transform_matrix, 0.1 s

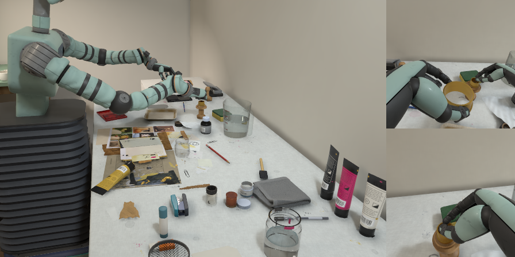R 728 -1 102, 30 71 -64, 92 -39 0, 0, tips 13 31 103, 15 45 103, 5 36 62. L 601 107 173, 19 -74 -64, -97 -25 0, 28, tips 14 -12 104, 14 -66 105, 5 -37 53. Base. Camera 293 -1496 575, 24 90 -37, 97 -26 0
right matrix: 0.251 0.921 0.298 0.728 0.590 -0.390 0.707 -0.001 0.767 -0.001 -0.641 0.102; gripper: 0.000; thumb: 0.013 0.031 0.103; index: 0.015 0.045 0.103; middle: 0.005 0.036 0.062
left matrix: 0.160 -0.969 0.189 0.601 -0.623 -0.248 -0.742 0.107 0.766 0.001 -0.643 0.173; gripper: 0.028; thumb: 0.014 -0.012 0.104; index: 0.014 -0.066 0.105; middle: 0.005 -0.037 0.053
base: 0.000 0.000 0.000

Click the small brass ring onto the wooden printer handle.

right matrix: 0.254 0.921 0.296 0.729 0.595 -0.390 0.703 -0.002 0.762 -0.002 -0.647 0.101; gripper: 0.005; thumb: 0.013 0.026 0.104; index: 0.013 0.052 0.105
left matrix: 0.160 -0.969 0.189 0.601 -0.624 -0.248 -0.741 0.107 0.765 0.001 -0.644 0.173; gripper: 0.013; thumb: 0.016 -0.033 0.100; index: 0.016 -0.045 0.101
